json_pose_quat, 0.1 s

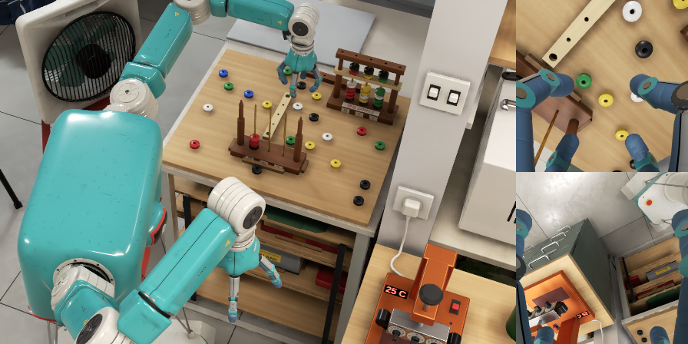R 349 -296 1197, 0 0 -100, 0 100 0, 126, tips 0 -73 123, 72 0 123, 0 72 123, -72 0 123. L 457 499 936, 0 0 -100, 30 95 0, 61, tips 0 37 123, 37 0 123, 0 -37 124, -37 0 123. Base. Camera 402 -1031 2349, -2 65 -76, 100 6 3
{"right": {"position": [0.349, -0.296, 1.197], "rotation": [0.001, 0.000, 1.000, 0.000], "gripper": 0.126, "thumb": [0.000, -0.073, 0.123], "index": [0.072, 0.000, 0.123], "middle": [0.000, 0.072, 0.123], "ring": [-0.072, 0.000, 0.123]}, "left": {"position": [0.457, 0.499, 0.936], "rotation": [0.001, -0.152, -0.988, 0.001], "gripper": 0.061, "thumb": [0.000, 0.037, 0.123], "index": [0.037, 0.000, 0.123], "middle": [0.000, -0.037, 0.124], "ring": [-0.037, 0.000, 0.123]}, "base": [0.000, 0.000, 0.000]}

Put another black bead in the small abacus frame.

{"right": {"position": [0.349, -0.296, 1.198]}, "left": {"position": [0.478, 0.517, 0.898], "rotation": [0.002, -0.078, -0.997, -0.001], "middle": [0.000, -0.037, 0.123]}}
